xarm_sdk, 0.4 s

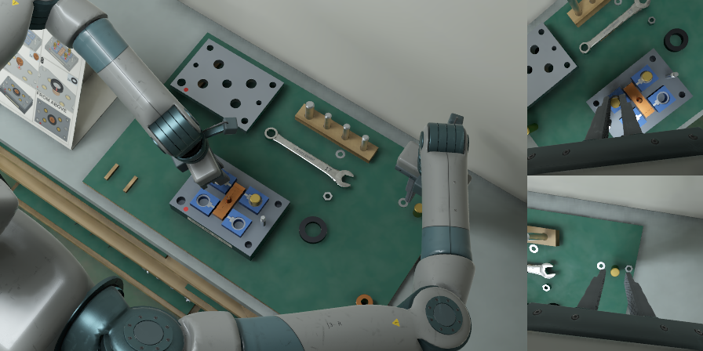R 667 -387 74, 0 0 -100, -1 -100 0, 39. L 494 -24 80, 23 -12 -97, -51 -86 -1, 19. Base. Camera -10 -527 1658, 32 25 -92, 57 -82 -3
right.set_servo_cartesian([667.0, -387.2, 74.5, -180.0, 0.0, -0.5])
right.set_gripper_position(260)
left.set_servo_cartesian([493.7, -23.6, 80.3, -179.2, -14.7, -30.6])
left.set_gripper_position(129)
base.move(0.0, 0.0, 0.0)

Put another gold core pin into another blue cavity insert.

right.set_servo_cartesian([667.0, -387.1, 74.5, -180.0, 0.0, -0.5])
left.set_servo_cartesian([493.5, -23.2, 67.2, -179.2, -14.7, -30.6])
left.set_gripper_position(71)
base.move(0.2, 0.0, 0.0)
